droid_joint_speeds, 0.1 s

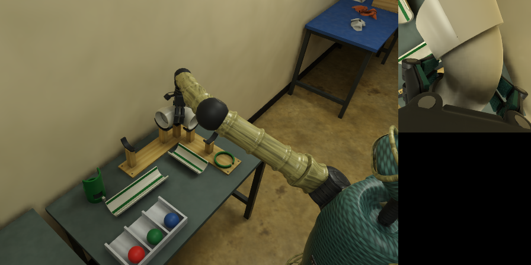R joints 120 21 -73 80 -117 75 93, 540 -880 164, 12 9 -99, -9 -99 -10, 104. Torso joints 565. Base. Camera 733 379 1262, -18 -70 -69, -98 20 5

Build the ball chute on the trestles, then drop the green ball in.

[0.01, 0.06, 0.02, -0.05, -0.01, 0.09, 0.02, 0.15, -0.001, 0.000, 0.000, 0.00]
